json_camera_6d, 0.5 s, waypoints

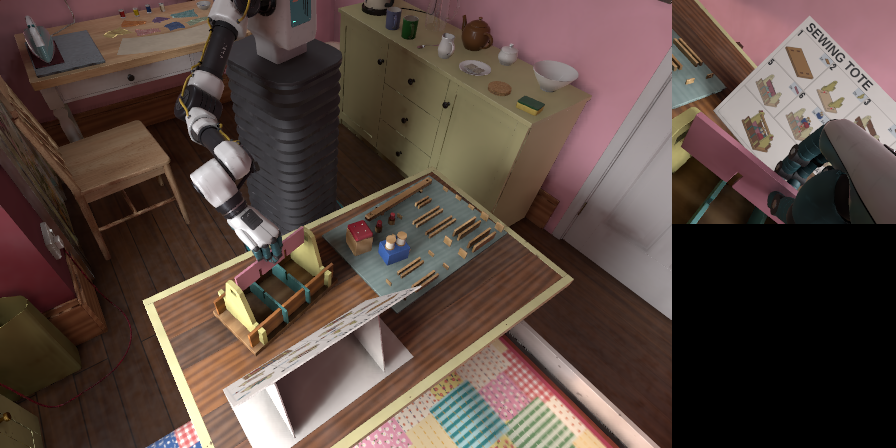R -154 70 971, 8 69 72, 82 36 -44, 1, tips 16 39 123, 22 56 127, 4 54 124, -10 40 66, -22 39 60. Base. Camera 966, 3 -67 -74
{"arm": {"position": [-0.154, 0.070, 0.971], "rotation": [0.565, -0.625, 0.539, 0.821, 0.359, -0.445], "gripper": 0.001, "thumb": [0.016, 0.039, 0.123], "index": [0.022, 0.056, 0.127], "middle": [0.004, 0.054, 0.124], "ring": [-0.010, 0.040, 0.066], "little": [-0.022, 0.039, 0.060]}, "base": [0.000, 0.000, 0.000]}

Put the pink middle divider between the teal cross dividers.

{"arm": {"position": [-0.157, 0.119, 1.023], "rotation": [0.566, -0.623, 0.540, 0.820, 0.359, -0.445], "gripper": 0.000, "thumb": [0.015, 0.049, 0.119], "index": [0.021, 0.052, 0.125], "middle": [0.004, 0.048, 0.121], "ring": [-0.010, 0.040, 0.066], "little": [-0.021, 0.039, 0.059]}, "base": [0.000, 0.000, 0.000]}
